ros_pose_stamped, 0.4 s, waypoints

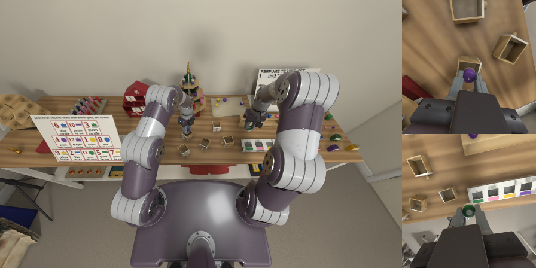R 450 -270 189, 0 0 -100, 1 -100 0, 29. L 511 91 78, -8 7 -99, -72 68 11, 28. Base. Head 0 57. Camera 13 -1 790, 54 0 -84, 0 -100 0
right_pose: {position: {x: 0.4496, y: -0.2696, z: 0.1889}, orientation: {x: 1.000, y: 0.006, z: 0.001, w: 0.001}}
right_gripper: {position: 0.0286}
left_pose: {position: {x: 0.5110, y: 0.0907, z: 0.0776}, orientation: {x: 0.395, y: -0.917, z: -0.051, w: 0.023}}
left_gripper: {position: 0.0277}
base: {forward: 0.0000, left: 0.0000, turn_left: 0.000}
head: {pan: -0.001, tilt: 0.994}

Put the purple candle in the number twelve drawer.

right_pose: {position: {x: 0.4494, y: -0.2696, z: 0.1890}, orientation: {x: 1.000, y: 0.006, z: 0.001, w: 0.001}}
right_gripper: {position: 0.0000}
left_pose: {position: {x: 0.5094, y: 0.0908, z: 0.0567}, orientation: {x: 0.399, y: -0.915, z: -0.051, w: 0.024}}
left_gripper: {position: 0.0000}
base: {forward: 0.0001, left: 0.0000, turn_left: 0.000}
